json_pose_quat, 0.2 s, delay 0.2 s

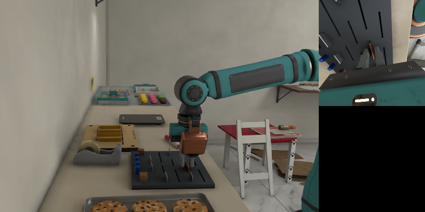R 508 -118 34, 0 0 -100, -94 35 0, 18. Base. Camera 999 682 404, -43 -88 -20, -90 43 3
{"arm": {"position": [0.508, -0.118, 0.034], "rotation": [0.000, -0.570, 0.822, 0.000], "gripper": 0.018}, "base": [0.000, 0.000, 0.000]}

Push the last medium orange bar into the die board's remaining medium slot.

{"arm": {"position": [0.509, -0.118, 0.030], "rotation": [0.001, -0.570, 0.822, -0.001]}}
